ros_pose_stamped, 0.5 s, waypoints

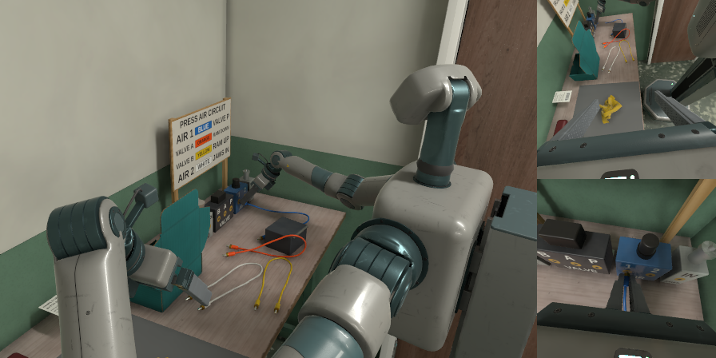R 846 -516 860, 57 11 -81, 18 -98 -1, 12. L 364 386 1186, 17 -62 -76, -97 -26 0, 128. Base. Camera -89 812 1649, 49 -78 -39, -84 -54 5
right_pose: {position: {x: 0.8461, y: -0.5161, z: 0.8598}, orientation: {x: -0.948, y: -0.084, z: -0.306, w: 0.033}}
right_gripper: {position: 0.0122}
left_pose: {position: {x: 0.3637, y: 0.3865, z: 1.1864}, orientation: {x: 0.745, y: -0.573, z: 0.272, w: 0.209}}
left_gripper: {position: 0.1280}
base: {forward: 0.0000, left: 0.0000, turn_left: 0.000}

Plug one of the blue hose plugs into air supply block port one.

right_pose: {position: {x: 0.8613, y: -0.5136, z: 0.8607}, orientation: {x: -0.942, y: -0.085, z: -0.324, w: 0.029}}
right_gripper: {position: 0.0004}
left_pose: {position: {x: 0.3665, y: 0.3867, z: 1.1856}, orientation: {x: 0.744, y: -0.572, z: 0.274, w: 0.210}}
base: {forward: 0.0005, left: -0.0002, turn_left: 0.001}
